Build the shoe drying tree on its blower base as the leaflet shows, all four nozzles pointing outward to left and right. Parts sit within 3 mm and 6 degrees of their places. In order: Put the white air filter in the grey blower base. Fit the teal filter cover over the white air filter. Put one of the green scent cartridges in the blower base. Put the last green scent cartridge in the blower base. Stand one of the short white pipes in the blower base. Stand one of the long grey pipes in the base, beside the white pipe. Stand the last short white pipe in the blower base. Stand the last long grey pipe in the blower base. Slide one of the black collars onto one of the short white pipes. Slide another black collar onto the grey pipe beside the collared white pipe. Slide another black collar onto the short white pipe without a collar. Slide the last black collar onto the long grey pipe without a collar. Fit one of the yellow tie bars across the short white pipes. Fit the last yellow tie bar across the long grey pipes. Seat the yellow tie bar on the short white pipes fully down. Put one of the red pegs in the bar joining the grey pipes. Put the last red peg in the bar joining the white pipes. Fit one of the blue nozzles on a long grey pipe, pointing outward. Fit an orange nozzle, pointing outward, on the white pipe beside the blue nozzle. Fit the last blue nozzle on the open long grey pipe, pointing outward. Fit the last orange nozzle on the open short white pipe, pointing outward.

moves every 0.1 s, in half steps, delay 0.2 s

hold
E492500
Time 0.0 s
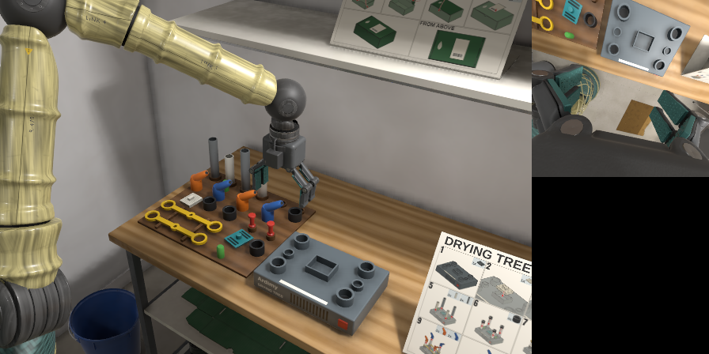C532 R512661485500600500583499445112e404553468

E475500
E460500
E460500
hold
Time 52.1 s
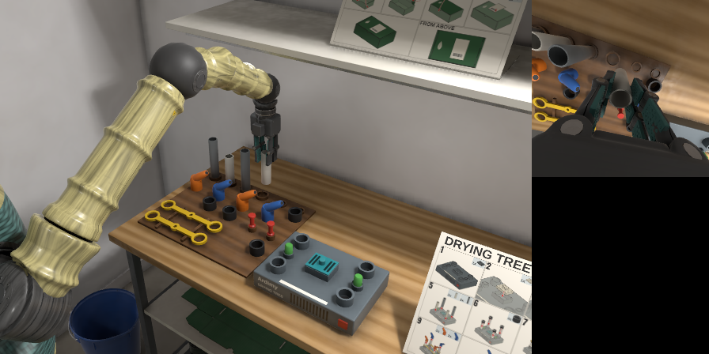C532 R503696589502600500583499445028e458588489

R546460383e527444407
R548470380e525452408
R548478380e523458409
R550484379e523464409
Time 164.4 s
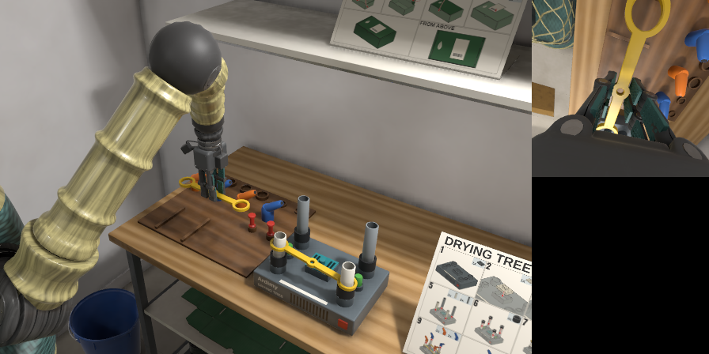C532 R470695541500600501557499582024e472569441

R609450460e535510430
R610454458e534514434
R613456458e531516437
R615462456e530520444
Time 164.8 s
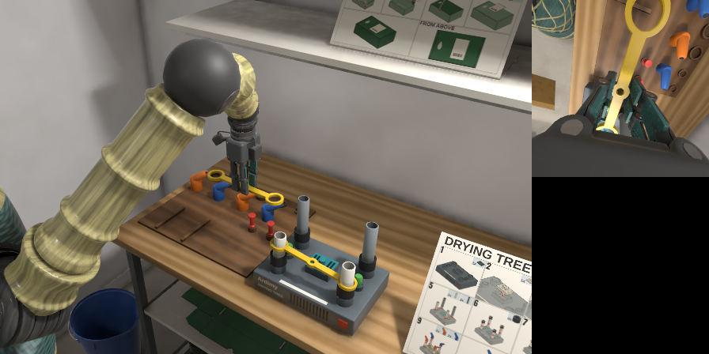C532 R493684531500600501557499582024e480571425

R615466456e528520450
R615470456e528522455
R617476456e528526461
R613488458e529528470
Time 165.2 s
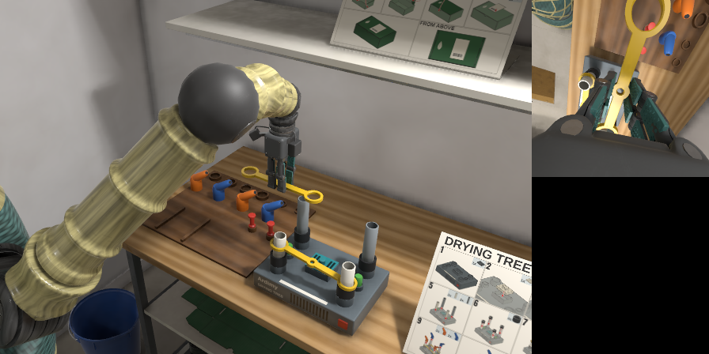C532 R518676522500600501557499582024e487576413

R606500460e528530477
R591514465
R573526474
R550536482
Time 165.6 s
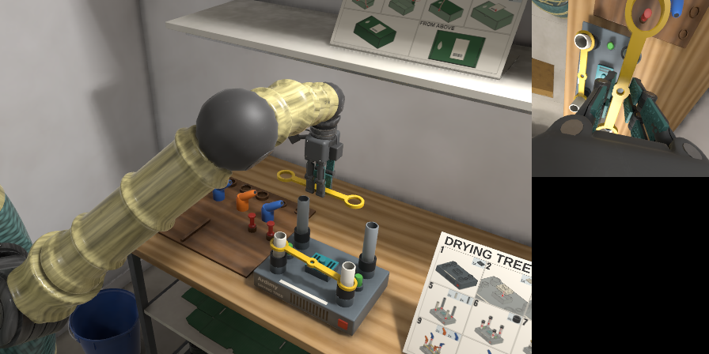C532 R540676513500600501557499582024e494583407

R528546490
R511542496
R503528500
R500514500
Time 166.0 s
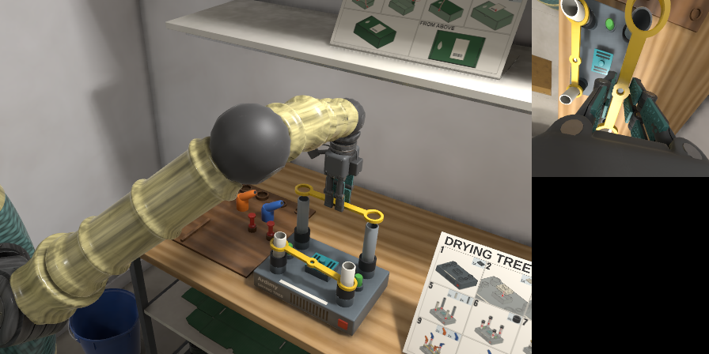C532 R548685510501600500557499582024e497587408

R497504500
R497500500
hold
hold
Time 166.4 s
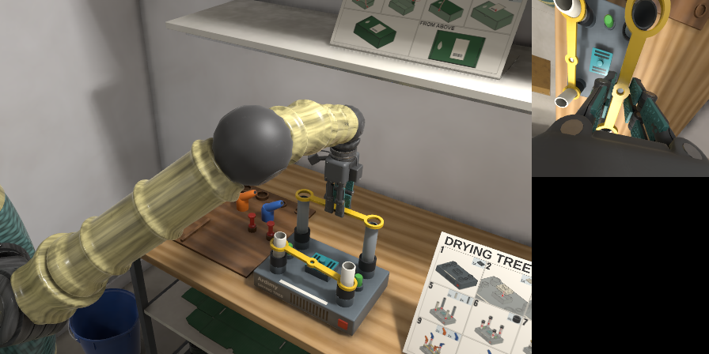C532 R548687510501600500557499582024e497588408

hold
R497500500
R496504502
R496508502
R496510502
R497510500
R499510502
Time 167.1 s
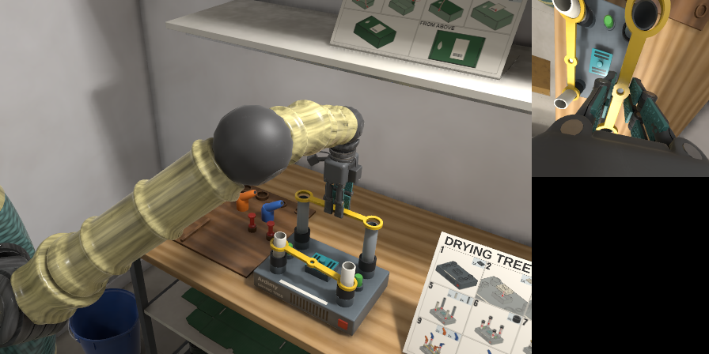C532 R547688510501600500557499582024e498588409

R499508502
hold
hold
hold
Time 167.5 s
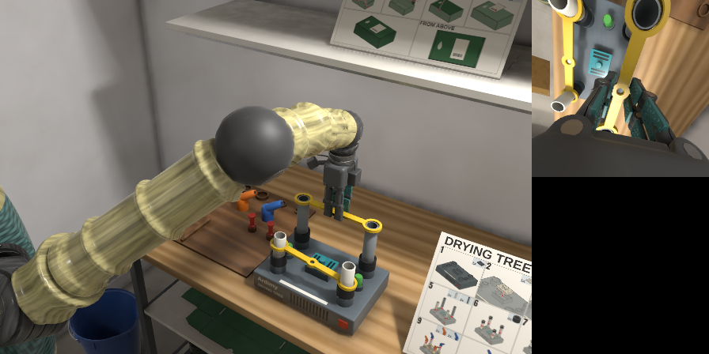C532 R547690510501600500557499582024e498588409

R498508499
R498520499
R500538500e512516505
R499552502e516522509
R500566500e517524514
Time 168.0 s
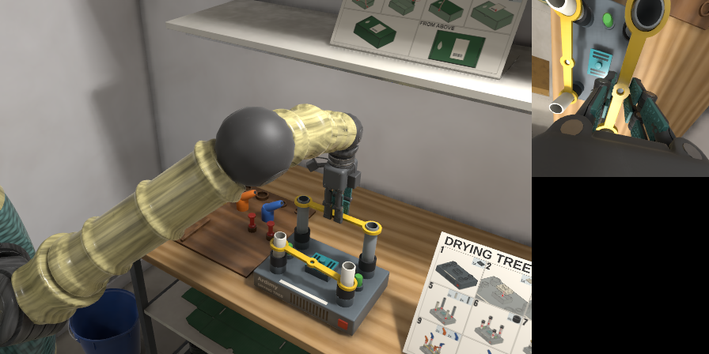C532 R547693510501600500557499582024e499590410

R498572499e515524516
R498564499e514522515
R497550500e512518513
R497532500e509514508
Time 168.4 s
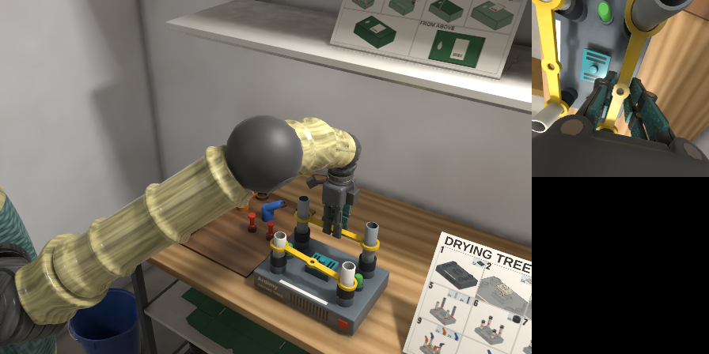C532 R547708510501600500557500582024e503595414

R497518500
R498508499
hold
hold
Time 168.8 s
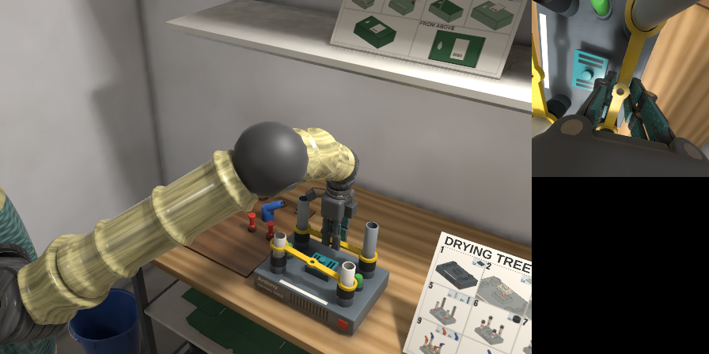C532 R547715510501600500557499582024e504597415

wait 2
R499498502498500499517
hold
R499500502500500500500
hold
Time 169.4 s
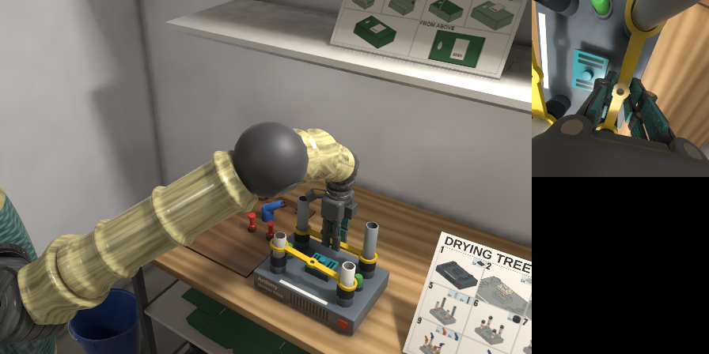C532 R547715510501600500557499582034e504597415

R498494499
R497484500
R496470499
R490454494
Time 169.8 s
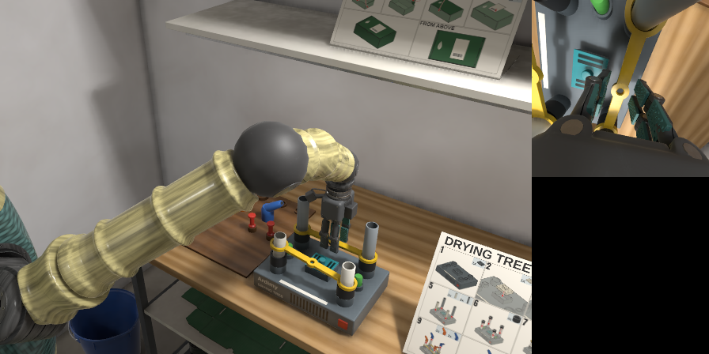C532 R547714510501600500557499582041e504597415

R475446486
R455442472
R435450459e472462441
R420462449e470464434
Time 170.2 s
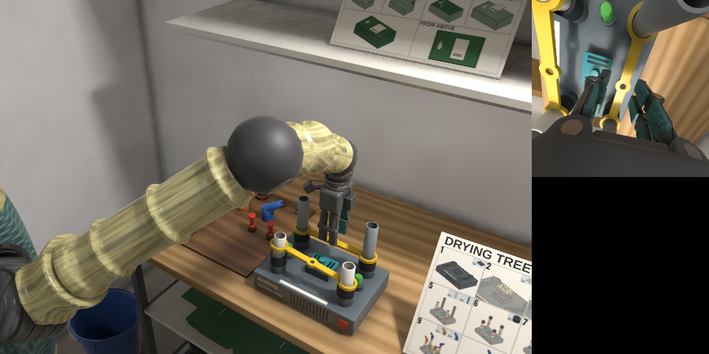C532 R544705508501600500557499582041e499590408

R418478448e470468440
R426494454e475476452
R442510463e484486470
R460522476e495496488
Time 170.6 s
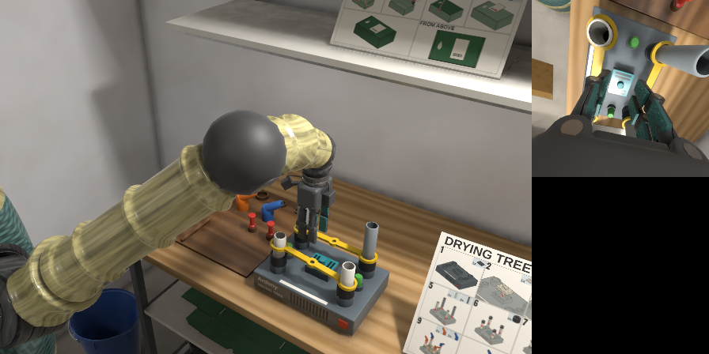C532 R527698497502600501557498582041e493583395

R479526487e503502500
R491524495e505506507
R498514499499500502500e505506507
Re503504505
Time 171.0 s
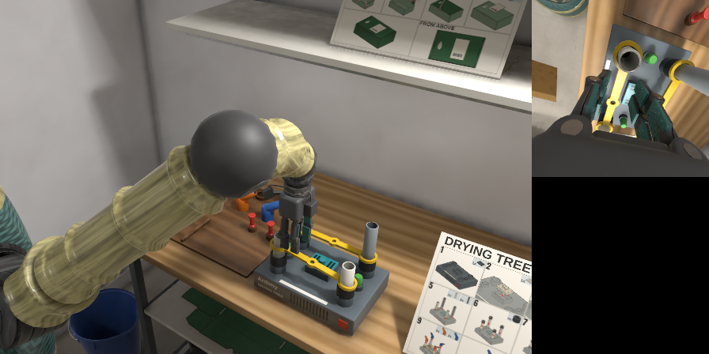C532 R520702493501600500557499582041e492583393

R499500502
hold
hold
hold
R498498499500500500460
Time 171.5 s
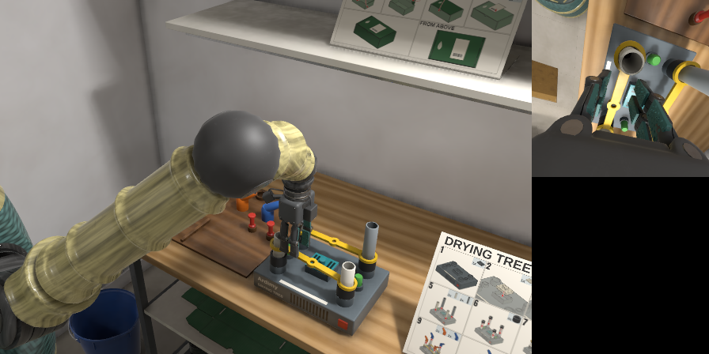C532 R520704493501600500557500582041e493583394

hold
hold
R499500502
hold
hold
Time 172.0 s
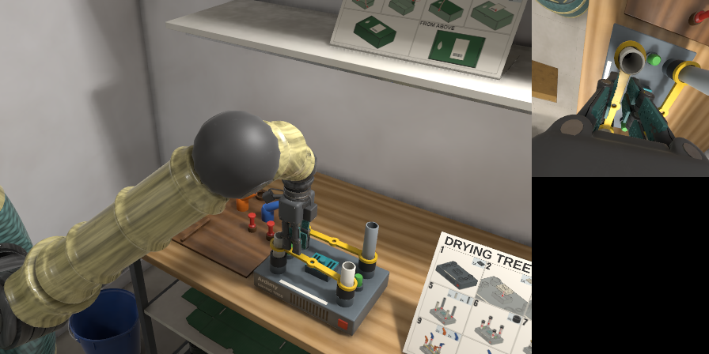C532 R520703492501600500557500582000e493583394

R500502500
R500506500
R499510502
R497512500
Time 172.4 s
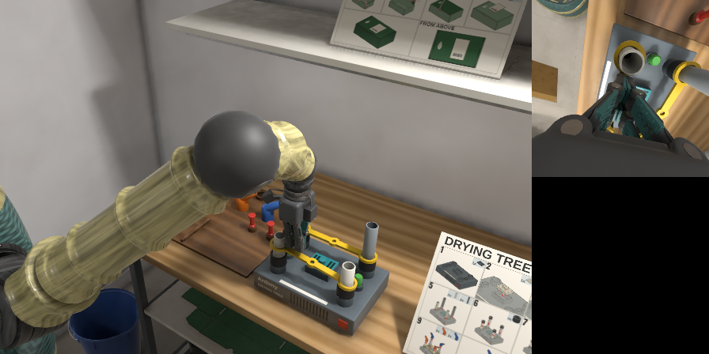C532 R520704492501600500557500582000e493583394

R497510500
R498510499
R500510500
R499510502
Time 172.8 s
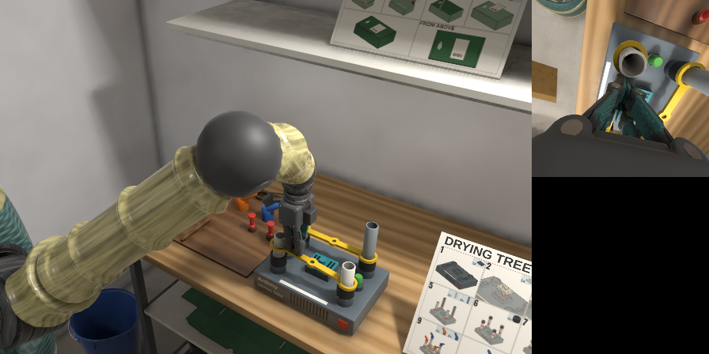C532 R520707492501600500557500582000e494584395

R499512502
R498512499
R498510499
R500510500
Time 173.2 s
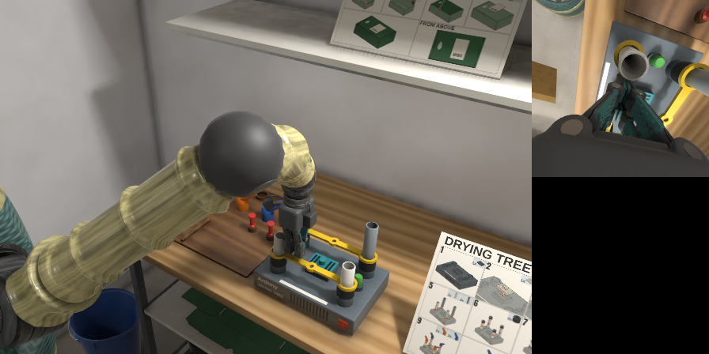C532 R520709493501600500557500582000e494584396

R499510502
R499510502e506506502
R500510500e506508502
R498512499e505506504
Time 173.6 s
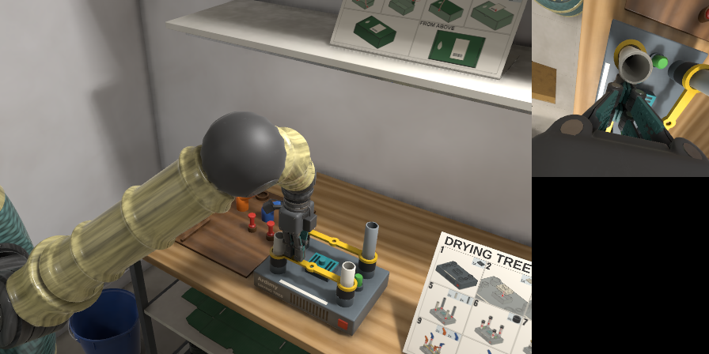C532 R520712493501600500557500582000e495585397

R498510499e503504503
Re503502503
R497506500
R497500500
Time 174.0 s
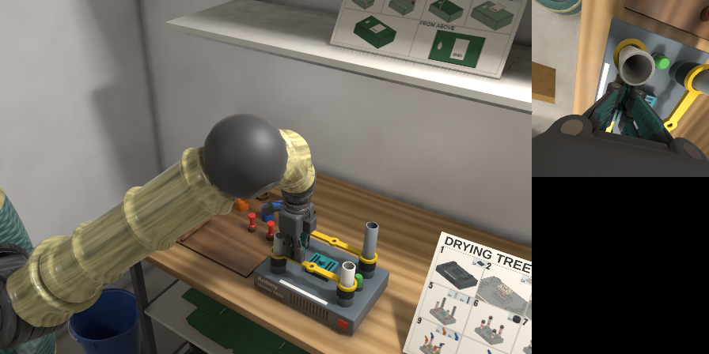C532 R520713492501600500557500582000e496586397

R497498500
hold
hold
hold
R500488500500500500540
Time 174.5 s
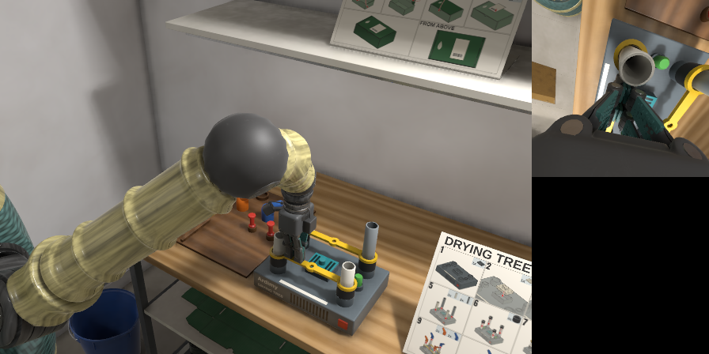C532 R520713492501600500557500582000e495586398

R500474500500500500540
R499454502500500500540
R496438502498498499532e481484479
R488434511e481482486
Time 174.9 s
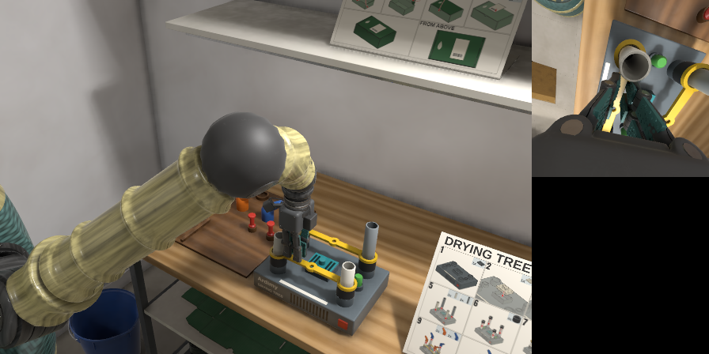C532 R520707492500600500557500582037e494584395

R476440524500500500500
R459452544
R446464562
R442482585500498500500
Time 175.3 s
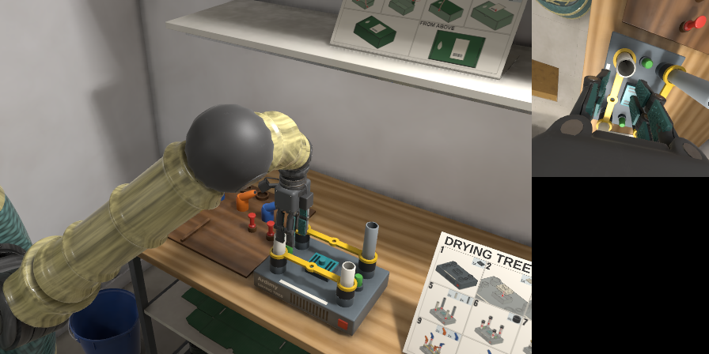C532 R515695498501600500557500582044e489579396

R443502602e493490600
R456524615e500506616
R471540618500498500500e505520626
R487556616
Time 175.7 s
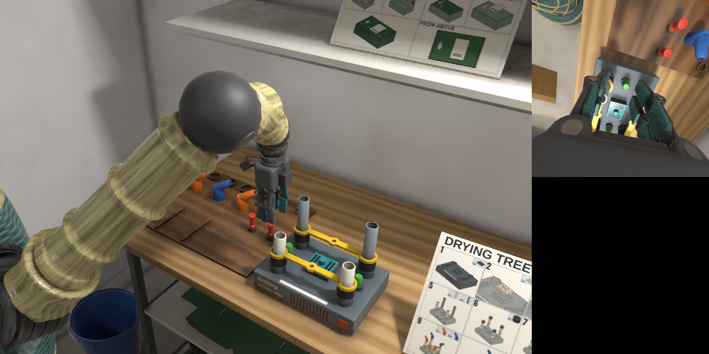C532 R504694519501600499556500583044e487576417

R501566609502498501500
R511574589
R515576566
R510570540
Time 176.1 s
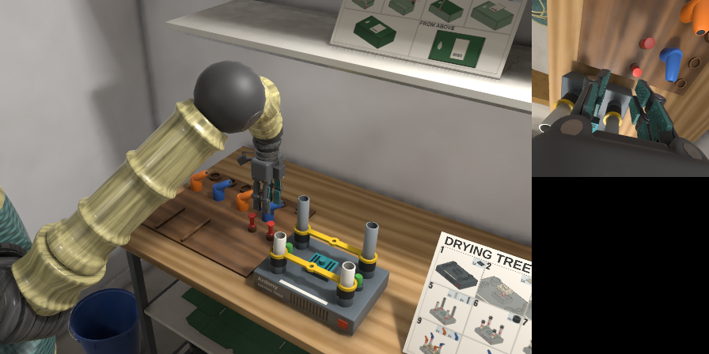C532 R503708541501600498555501584044e488584443

R507560519
R503542505
R501526498
R500510500
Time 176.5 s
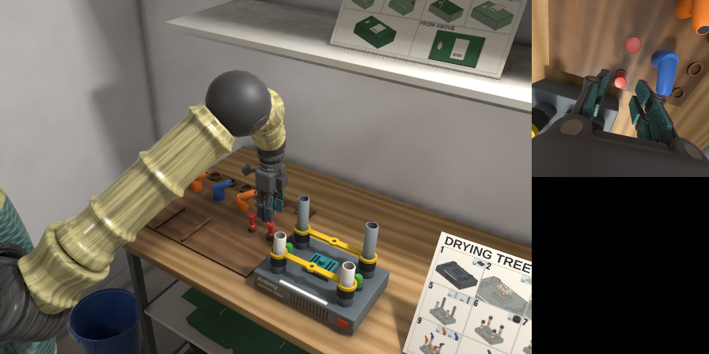C532 R505721547501600499555501584044e490592452

R500502500
hold
hold
hold
R498506499
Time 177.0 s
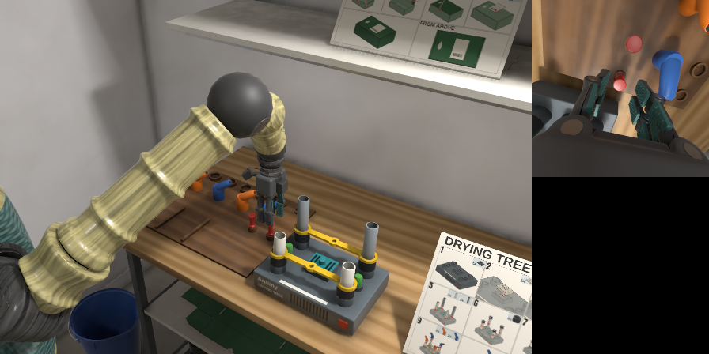C532 R505722547501600499555500584044e490592453

R498514499
R500526497503500500500
R501532498e512518505
R500528500
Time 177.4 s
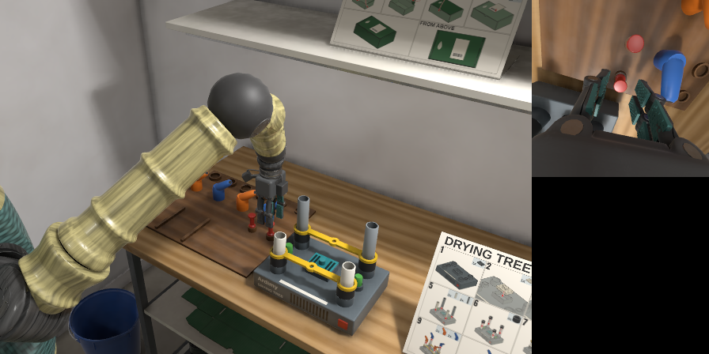C532 R505725547501600500555500584044e491593453

R500516500
R497506500
hold
R500500500
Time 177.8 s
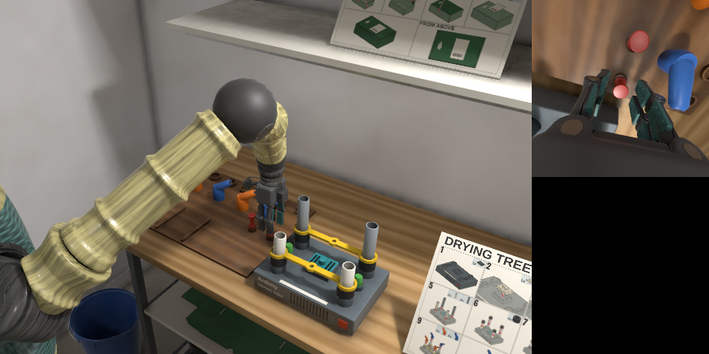C532 R505729547501600501555499584044e492595454

hold
hold
hold
R499498502500500500467
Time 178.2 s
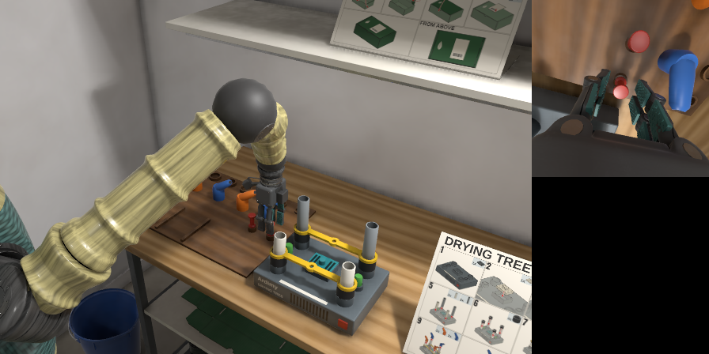C532 R505729547501600501555499584044e492596454

hold
hold
hold
hold
hold
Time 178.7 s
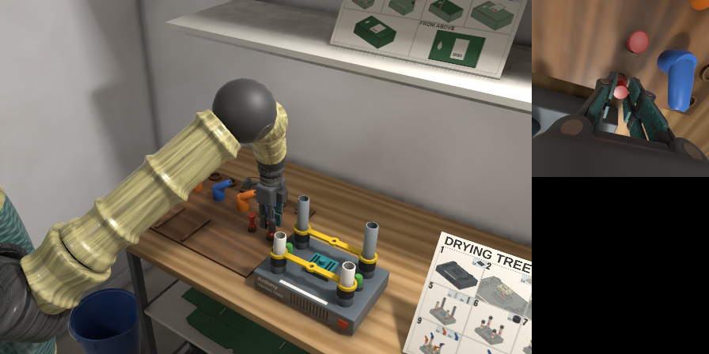C532 R505729547501600501555499584020e492596454

R498498499
R498490499
R499478502
R499456502
R500434500
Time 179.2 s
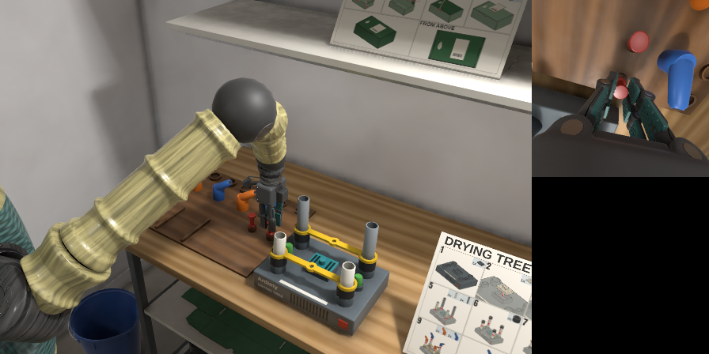C532 R505727547501600501555499584020e492594453

R498412499
R500396500e486462461
R508390499e489466458
R522392496e490472460
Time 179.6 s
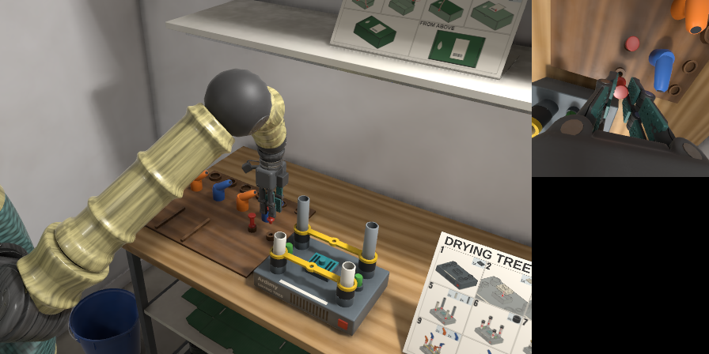C532 R505709547501600501555499584020e489587446

R543400490e496480459
R564404484e504490459
R582418473e514498456
R594432459e518504455
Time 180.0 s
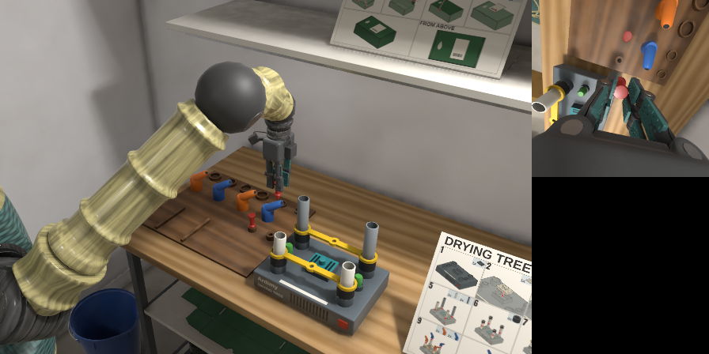C532 R514687545501600501555499584020e488582437

R594452447e519508450
R588470436e522512445
R577492424e523514440
R564512418e521514436
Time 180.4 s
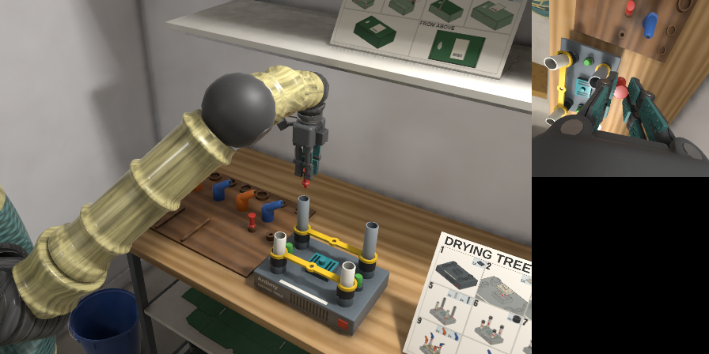C532 R534676534500600501555499584020e493584425

R548532420e521518439
R537548426e522522445
R524562442e518522460
R514570459e518524476
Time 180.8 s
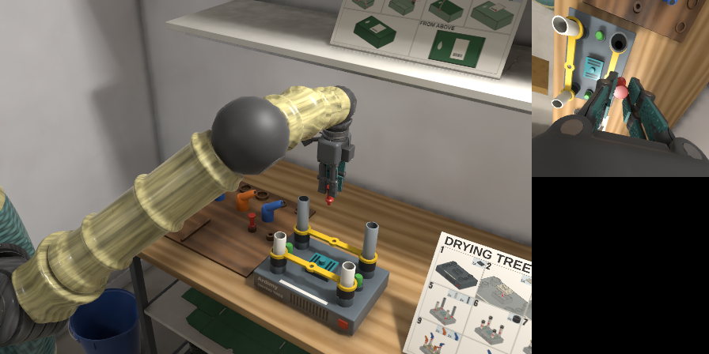C532 R545682516500600501555499584020e498588411

R504566477e515520492
R501556490e514518502
R500538497
R500522500
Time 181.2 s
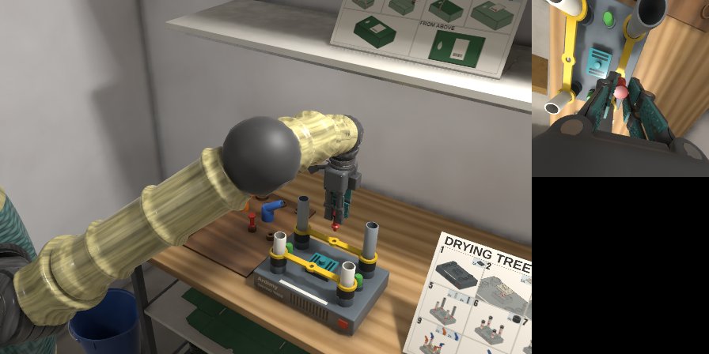C532 R548696510500600500555500584020e501593409

R497510500
R497502500
hold
hold
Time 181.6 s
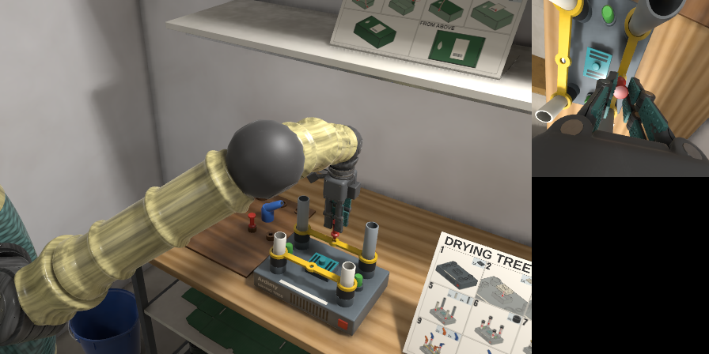C532 R548699510501600500555499584020e502594409

hold
R499500502
R497504500
R497508500501500498500
R499510502
R499510502
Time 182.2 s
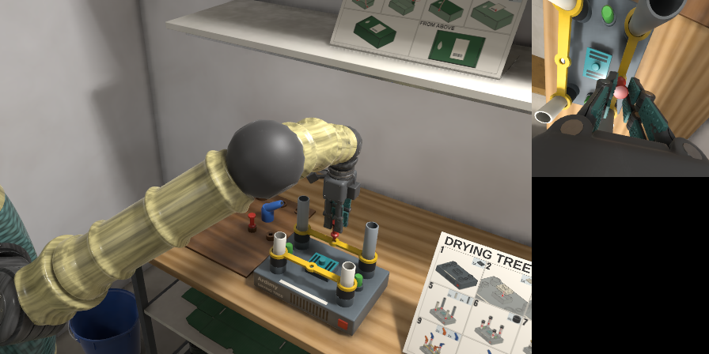C532 R547700510501600501555499584020e502594409

R497510500
R498510499
R498510499
R500514500
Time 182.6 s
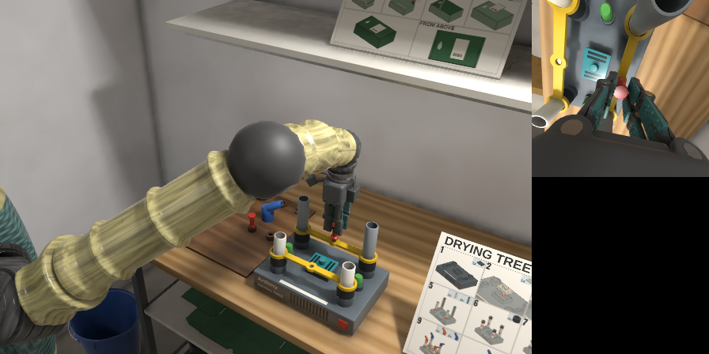C532 R547702510501600501555498584020e502594410

R500516500
R500516500
R498520499
R498522499
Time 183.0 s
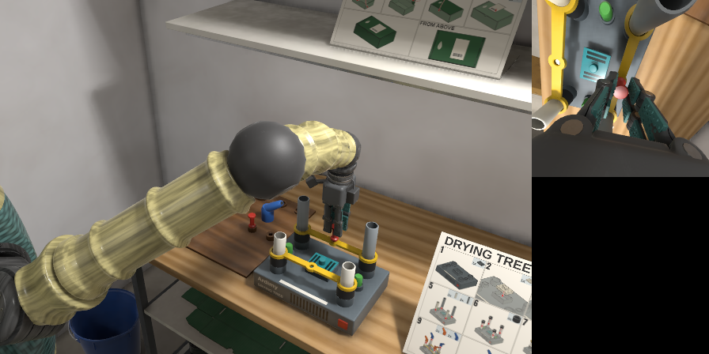C532 R547703510501600501555498584020e503595410

R501524498
hold
R500500500
hold
